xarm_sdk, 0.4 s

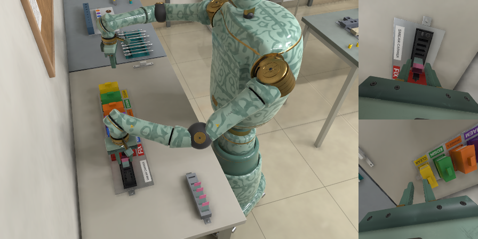R 535 -360 180, 0 0 -100, 26 97 0, 24. L 582 151 81, -1 1 -100, 100 -1 -1, 35. Base. Camera 591 909 1039, -21 -67 -71, -96 29 0
right.set_servo_cartesian([534.8, -359.8, 180.2, 180.0, -0.1, 165.2])
right.set_gripper_position(186)
left.set_servo_cartesian([581.6, 151.1, 81.2, -179.5, -0.7, 89.5])
left.set_gripper_position(273)
base.move(0.0, 0.0, 0.0)

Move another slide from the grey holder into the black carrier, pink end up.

right.set_servo_cartesian([534.6, -359.6, 180.3, 180.0, -0.1, 165.2])
left.set_servo_cartesian([554.1, 172.3, 114.4, -179.5, -0.7, 89.5])
left.set_gripper_position(327)
base.move(-0.1, 0.2, 0.0)
